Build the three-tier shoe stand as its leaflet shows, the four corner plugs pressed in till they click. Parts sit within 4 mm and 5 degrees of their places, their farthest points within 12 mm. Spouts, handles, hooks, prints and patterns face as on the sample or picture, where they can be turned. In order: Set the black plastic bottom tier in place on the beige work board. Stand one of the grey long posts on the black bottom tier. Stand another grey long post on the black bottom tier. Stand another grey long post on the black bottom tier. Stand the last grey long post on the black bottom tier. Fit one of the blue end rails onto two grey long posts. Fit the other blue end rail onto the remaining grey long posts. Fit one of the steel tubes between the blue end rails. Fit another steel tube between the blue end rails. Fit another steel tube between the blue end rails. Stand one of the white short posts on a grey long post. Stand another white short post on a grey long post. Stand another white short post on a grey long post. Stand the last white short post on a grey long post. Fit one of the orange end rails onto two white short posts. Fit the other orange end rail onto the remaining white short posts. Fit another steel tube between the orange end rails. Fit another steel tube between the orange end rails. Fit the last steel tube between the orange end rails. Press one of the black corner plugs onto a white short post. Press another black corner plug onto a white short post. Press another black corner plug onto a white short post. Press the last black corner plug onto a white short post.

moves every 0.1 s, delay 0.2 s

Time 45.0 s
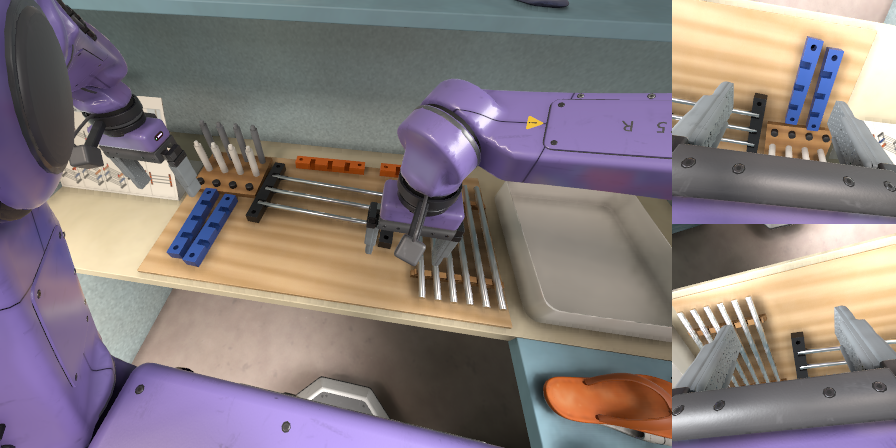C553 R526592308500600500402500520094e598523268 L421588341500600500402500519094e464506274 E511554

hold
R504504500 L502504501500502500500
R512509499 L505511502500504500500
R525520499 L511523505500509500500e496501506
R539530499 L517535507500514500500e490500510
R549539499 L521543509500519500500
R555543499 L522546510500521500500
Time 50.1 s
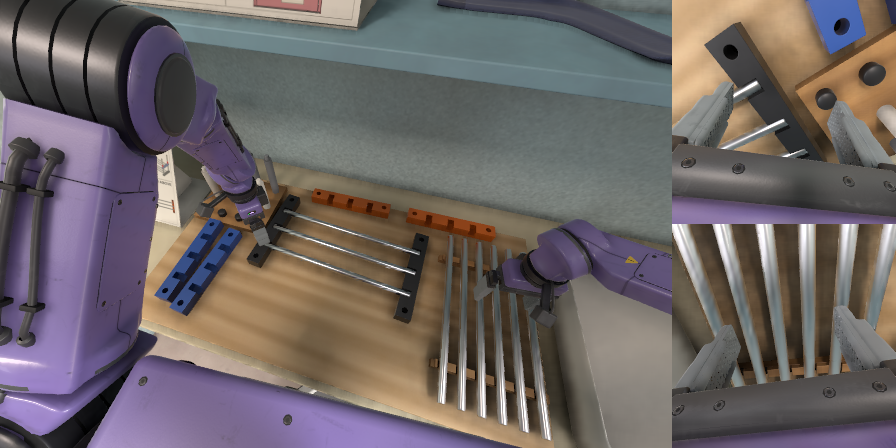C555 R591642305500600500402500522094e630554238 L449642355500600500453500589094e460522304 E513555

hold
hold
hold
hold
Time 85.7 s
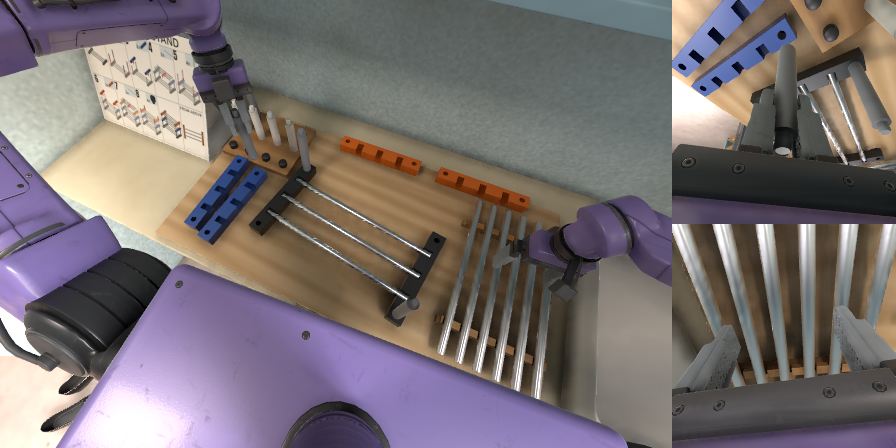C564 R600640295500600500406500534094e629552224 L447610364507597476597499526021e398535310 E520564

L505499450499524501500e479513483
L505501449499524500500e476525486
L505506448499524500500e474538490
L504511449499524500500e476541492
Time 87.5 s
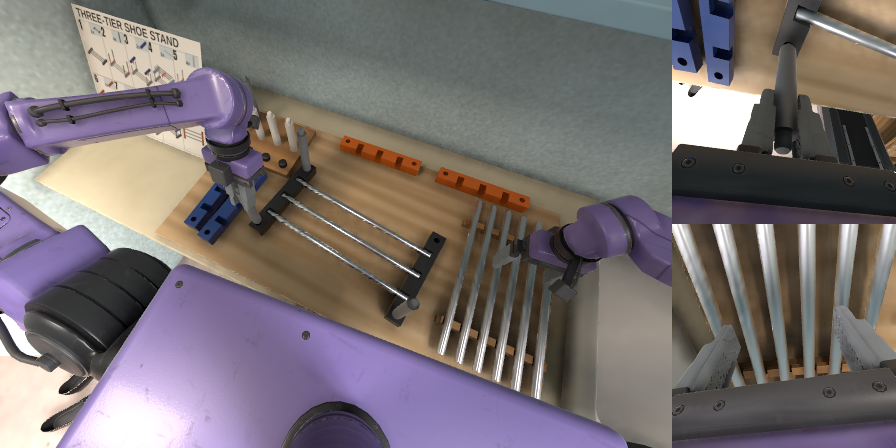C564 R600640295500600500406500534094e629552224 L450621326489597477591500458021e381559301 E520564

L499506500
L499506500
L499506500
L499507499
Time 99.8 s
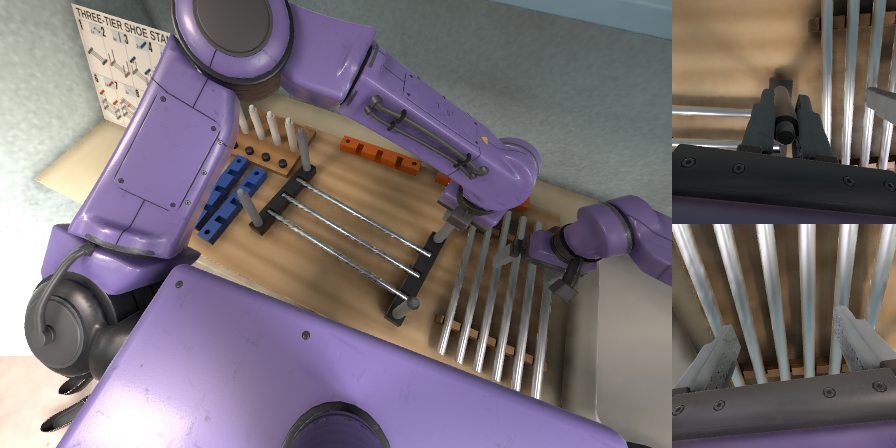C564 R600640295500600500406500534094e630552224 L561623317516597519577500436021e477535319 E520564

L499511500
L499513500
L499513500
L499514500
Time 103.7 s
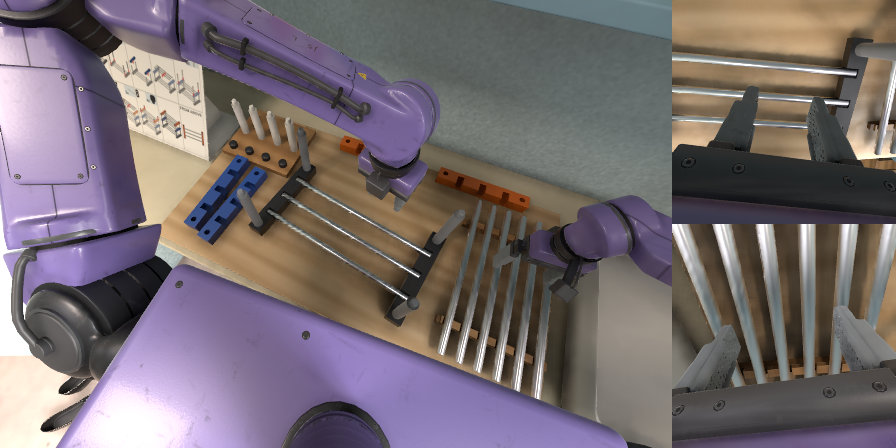C564 R599640295500600500406500534094e629552224 L518610324510599512578499438049e430528323 E520564

L432512518496498504500e437525487
L432512518497497504500e438528482
L431514518497497504500
L431514518497496503500
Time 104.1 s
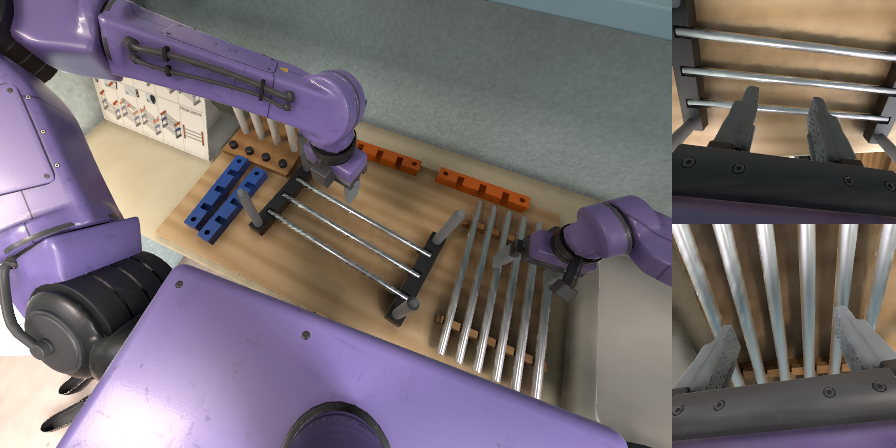C564 R600640295500600500406500534094e629552224 L498613330507599508579499439049e414534321 E520564

L431515518497496503500
L432516517498495503500
L432518515498495503500
L433520514498495502500
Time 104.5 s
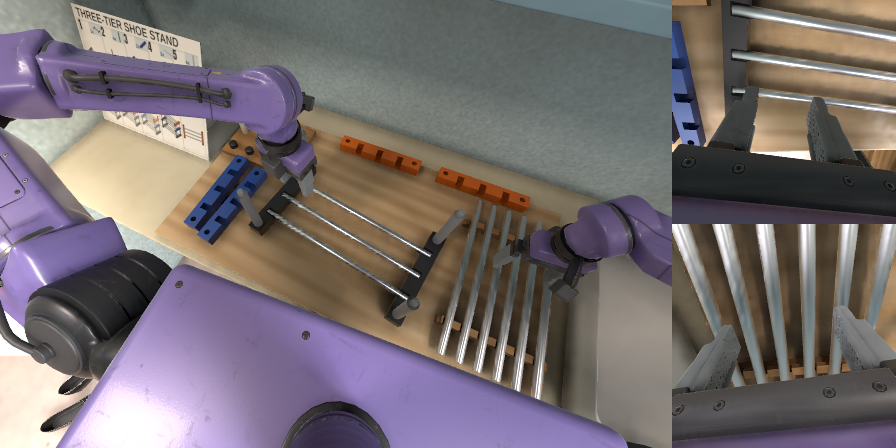C564 R600640295500600500406500534094e629552224 L476617336505600505582499442049e394545312 E520564

L433523513498495502500
L435528512498495502500
L438533510498495503500e484561455
L447540507e491546461
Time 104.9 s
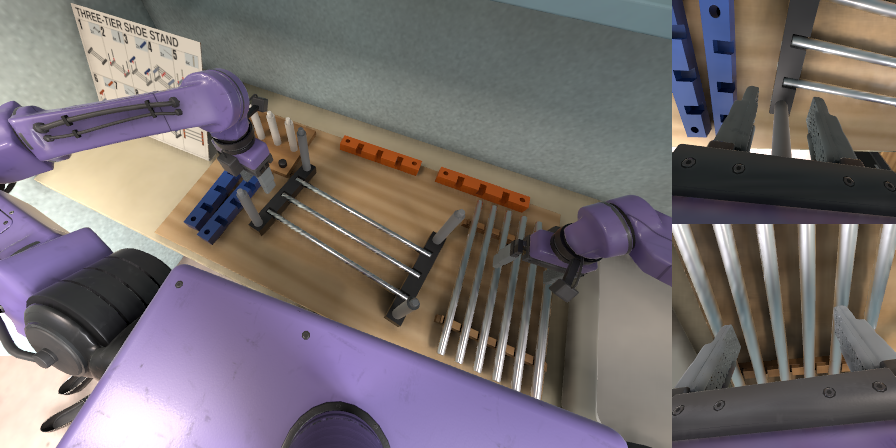C564 R600640295500600500406500534094e630552224 L451624341503600502585499447049e377572294 E520564

L457545505499497503500e496531470
L471542502499497503500e498520480
L483534501499498502500e500511490
L493522500e500505496
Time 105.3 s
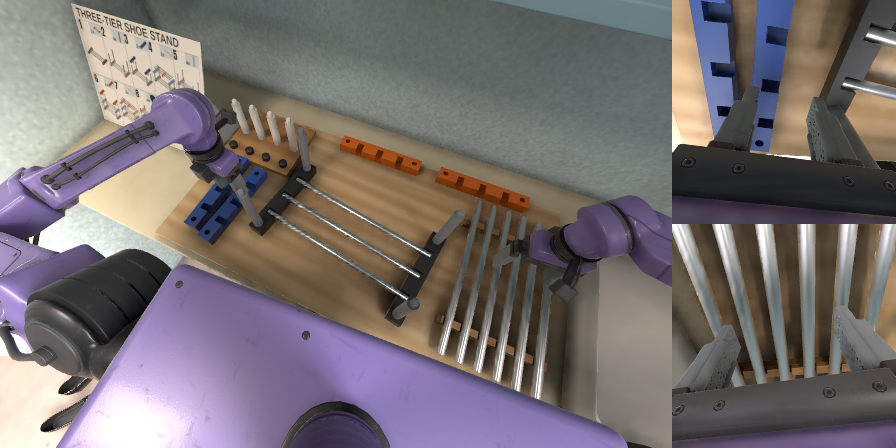C564 R600640295500600500406500534094e630552224 L436635343502600501587499450049e375584285 E520564

Le500502499
hold
hold
hold
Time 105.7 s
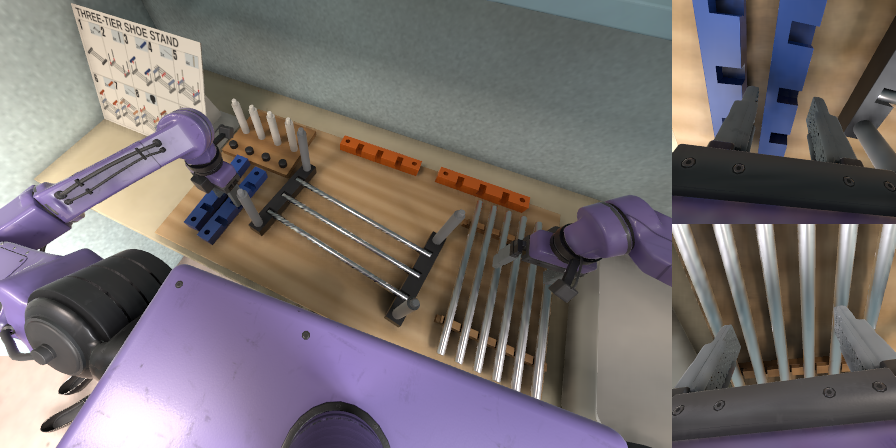C564 R600640295500600500406500534094e630552224 L432644343500600500588500452049e375586282 E520564

L499506500
L499512500
L499518500
L500521501
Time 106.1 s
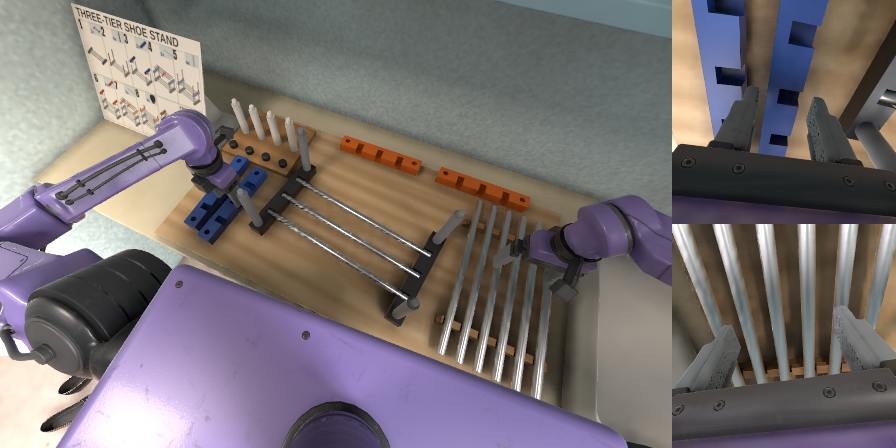C564 R600640295500600500406500534094e629552224 L432646343500600500588500452049e375587282 E520564

L500520501
L500516500
L500510500
hold
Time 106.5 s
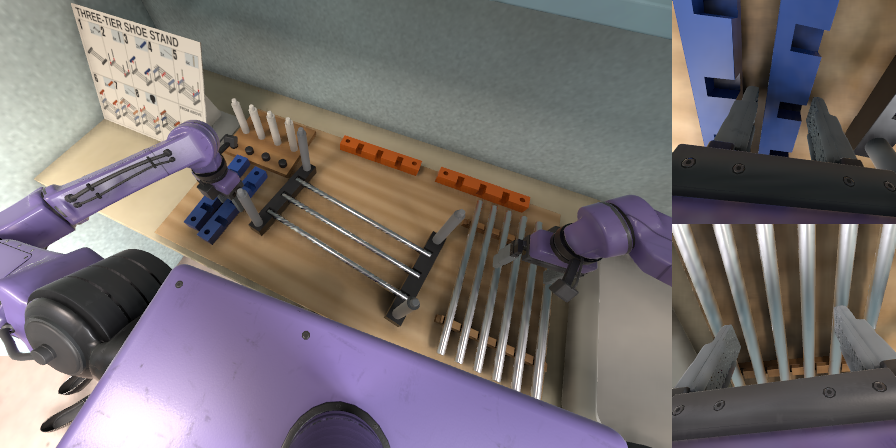C564 R600640295500600500406500534094e629552224 L432652344500600500588500452049e375586283 E520564

hold
L500500500500500500460
L500500500500500500460
L500500500500500500465
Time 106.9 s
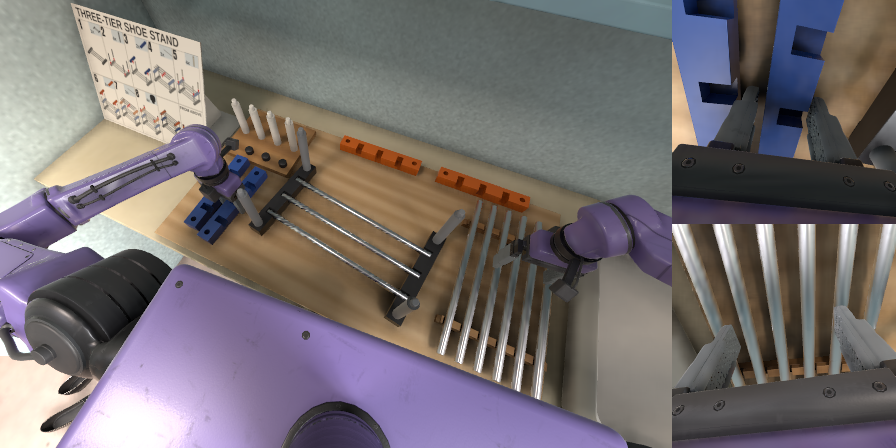C564 R600640295500600500406500534094e629552224 L432654344500600500588500452035e375586283 E520564

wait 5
L500494500
L501486500
L504472501500501500500
L508460502500502500500
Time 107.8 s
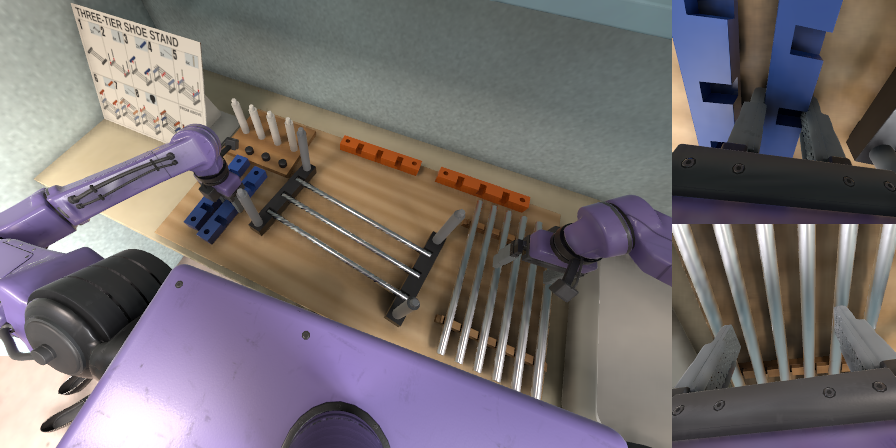C564 R600640295500600500406500534094e630552224 L432652344500600500588500452036e375586283 E520564

L515448505500505500500
L522440507500508500500
L528437509500509501500
L532436509500508501500
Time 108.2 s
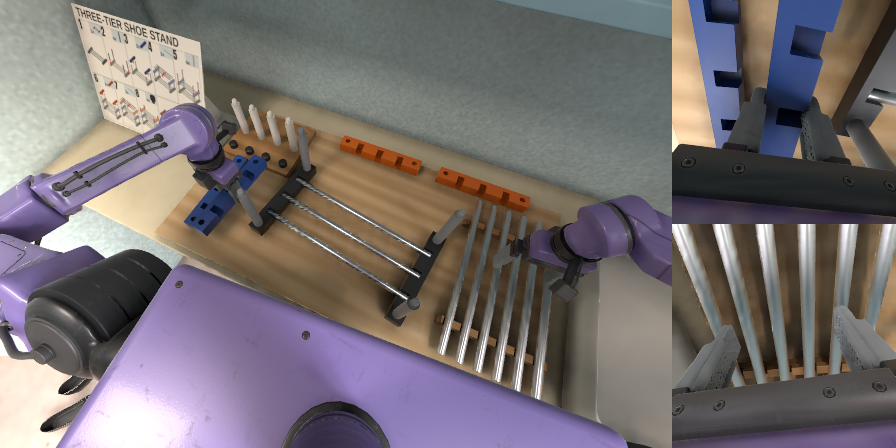C564 R600640295500600500406500534094e630552224 L435639345500600500586500449036e375583285 E520564

L536438508
L540441507
L544449505500499499500e526438530
L547458503500497499500e530441527
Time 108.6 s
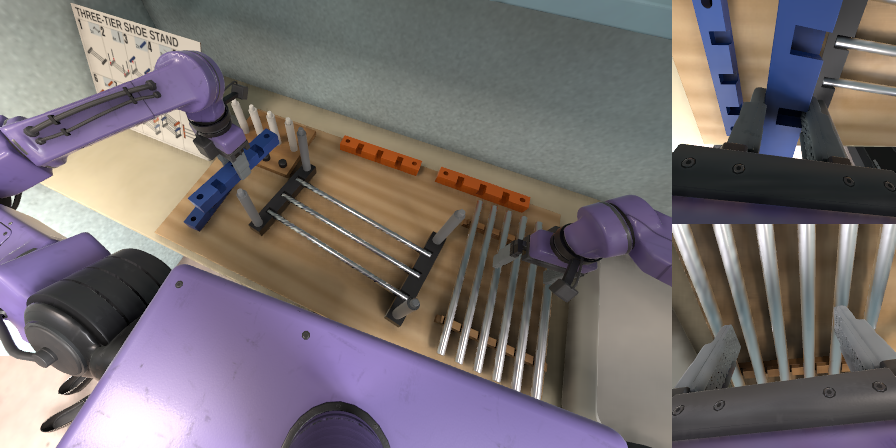C564 R600640295500600500406500534094e629552224 L447616348499600500582501442036e379564299 E520564

L543474501
L536488499
L523503499500499499500
L513511499
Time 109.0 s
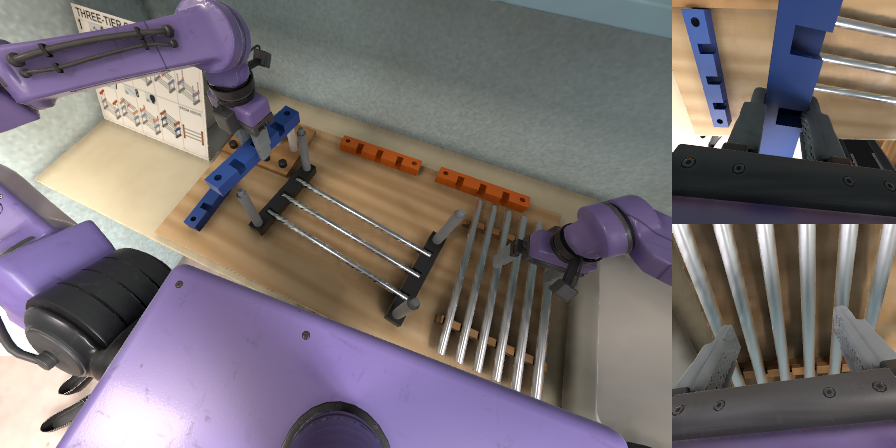C564 R599640295500600500406500534094e629552224 L460606349499600500583501444036e386549306 E520564

L505511500
hold
hold
hold
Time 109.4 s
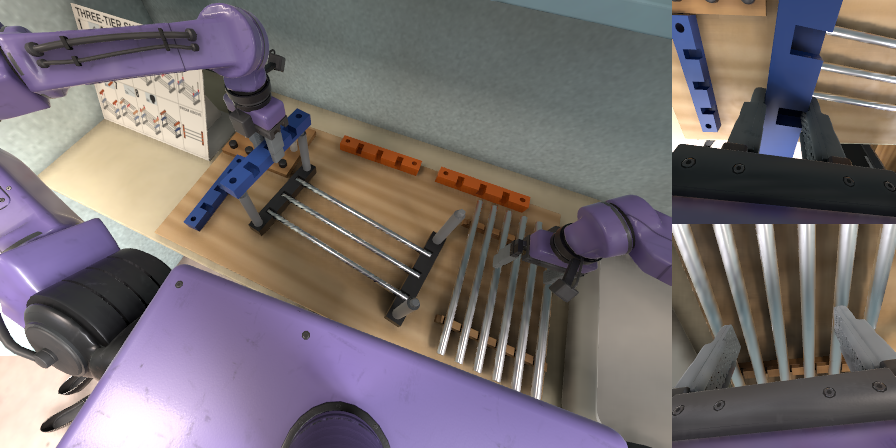C564 R600640295500600500406500534094e630552224 L465608348500600500583500445036e391545309 E520564

hold
L500501500
L500502500
L500503500
L500504500
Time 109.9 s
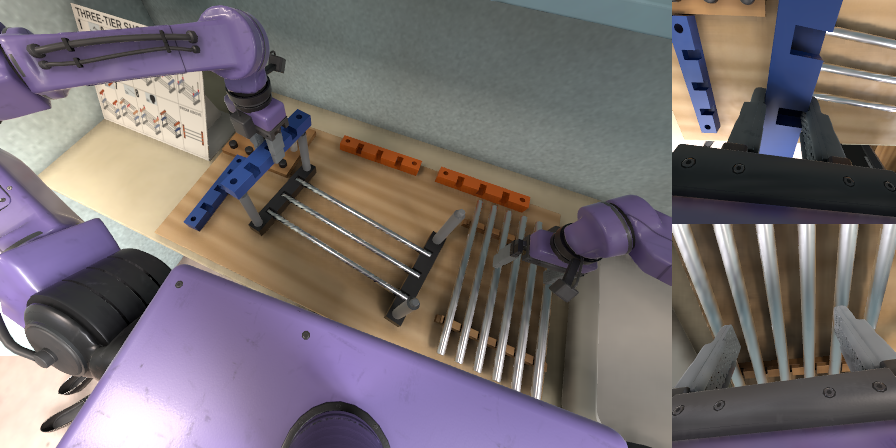C564 R600640295500600500406500534094e629552224 L465609348500600500583500445036e391546309 E520564

L500505500
L500506500
L500506500
L500507500
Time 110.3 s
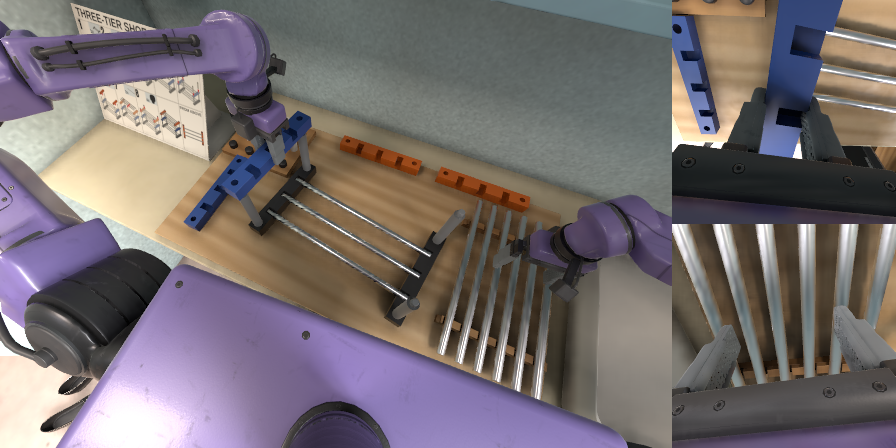C564 R599640295500600500406500534094e629552224 L465610349500600500583500445036e391546309 E520564

L499508500
L499509501
L499509501499500500500
L500510502
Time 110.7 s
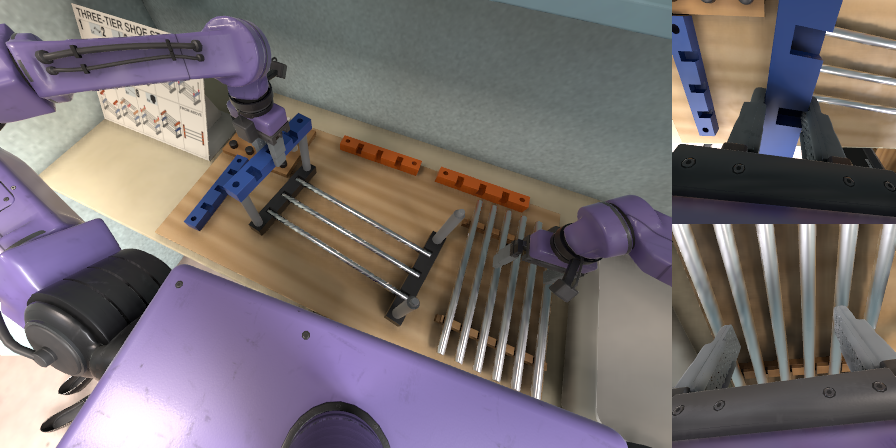C564 R600640295500600500406500534094e629552224 L465611349500600501583500445036e391546310 E520564

L500511503
L500509502499500500500
hold
L500506502
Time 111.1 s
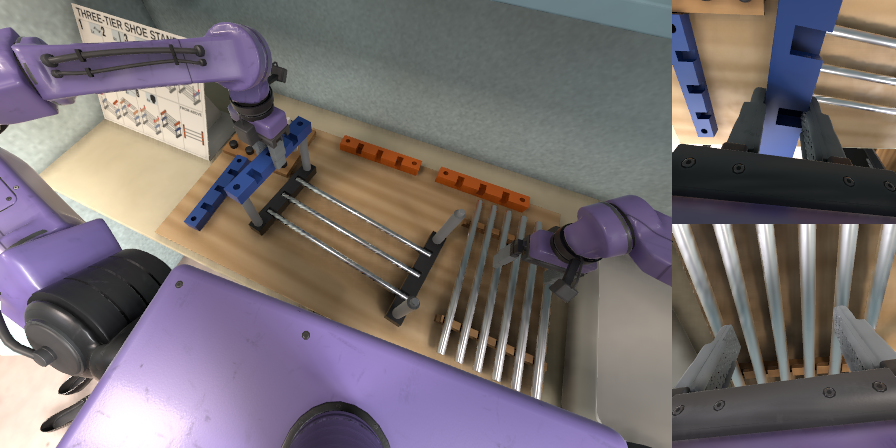C564 R600640295500600500406500534094e630552224 L465613349500600500583500445036e391547310 E520564

L501504502500500500500
L501501501
L502500501
hold
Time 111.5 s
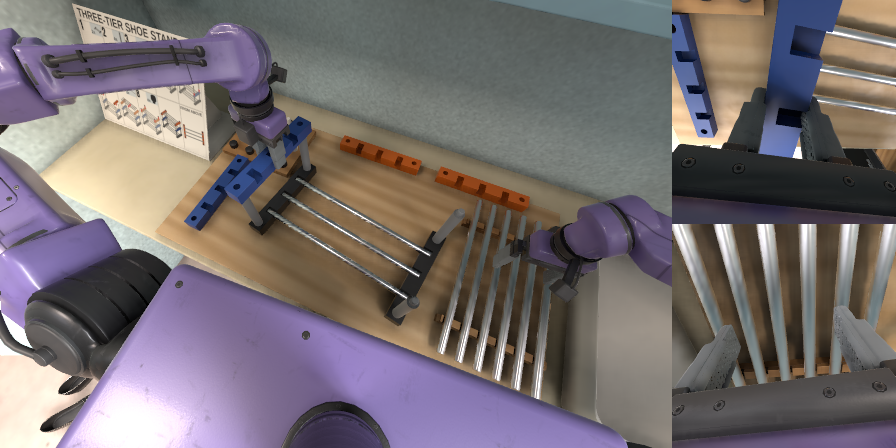C564 R600640296500600500406500534094e630552225 L465613349500600500583500445036e391547310 E520564

hold
hold
L500500500500500500500
hold
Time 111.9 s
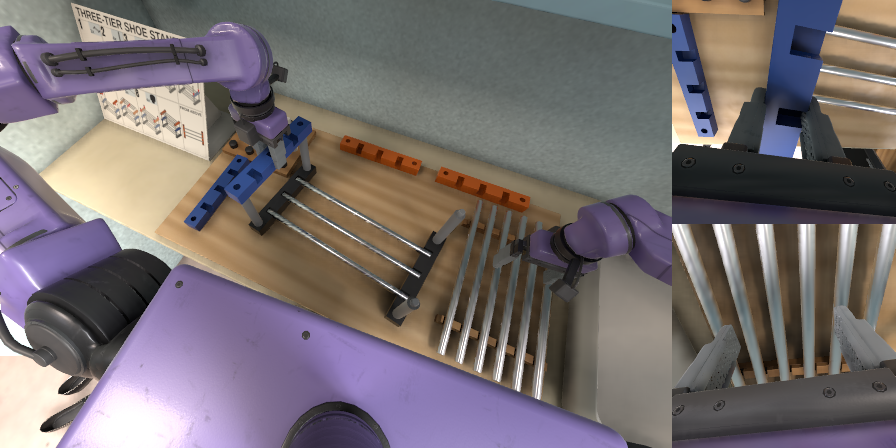C564 R600640295500600500406500534094e630552224 L465613348499600500583500445036e391546310 E520564

hold
hold
L500500500500500500513
hold
hold
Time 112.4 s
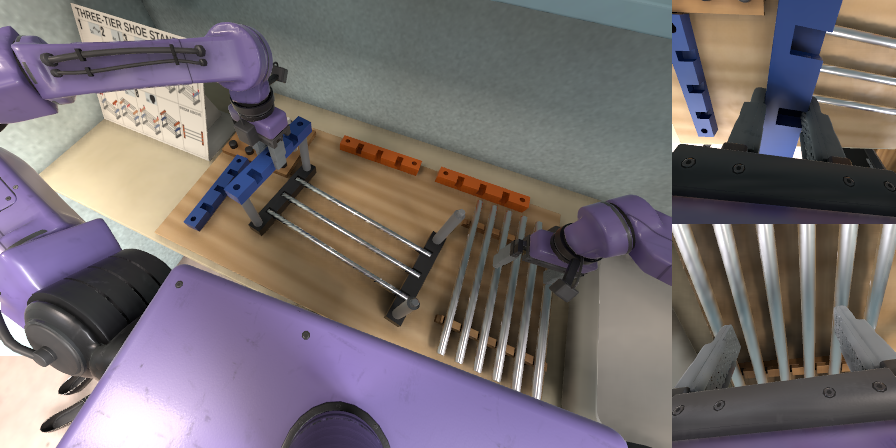C564 R600640295500600500406500534094e629552224 L465613348499600500583500445043e391546310 E520564

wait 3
L501492501500500499500
L501483501
L500473501
L498469500
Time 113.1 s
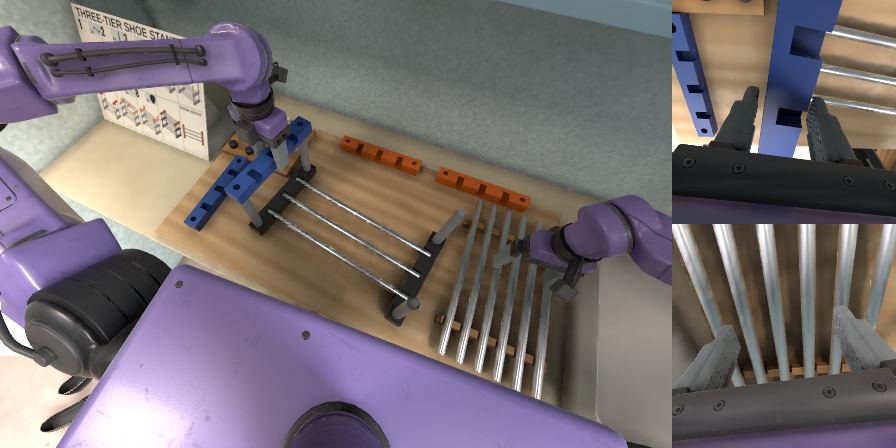C564 R600640295500600500406500534094e629552224 L465612348500600500583500445049e391546309 E520564

L491473502
L482482505
L467497508
L454510510500501501500
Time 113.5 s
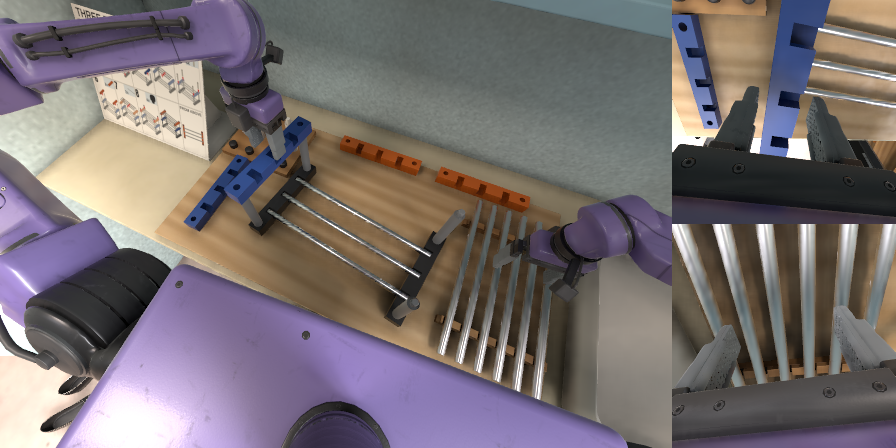C564 R599640295500600500406500534094e629552224 L464603349500600500583500445049e391544308 E520564

L445524510500502501500
L442534510
L444543508500500501500
L447550505500497501500
